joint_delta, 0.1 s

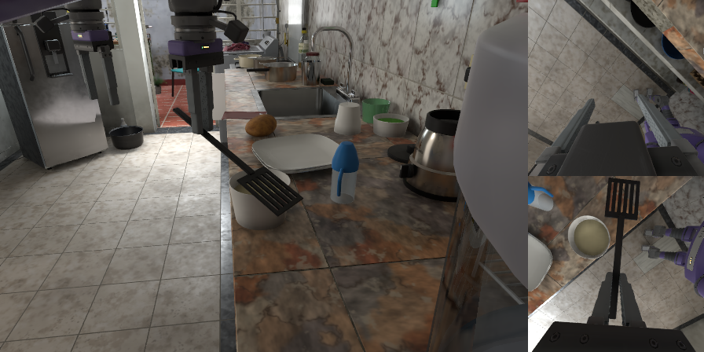R joints -25 18 72 -2 82 -65, 460 41 203, -1 2 -100, -100 0 1, 13. L joints 22 16 71 3 82 -23, 458 365 211, 0 0 -100, 0 -100 0, 80. Torso joints 276. Camera 74 -408 383, 70 57 -43, 63 -78 -2

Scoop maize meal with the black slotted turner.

R485504491518498423487
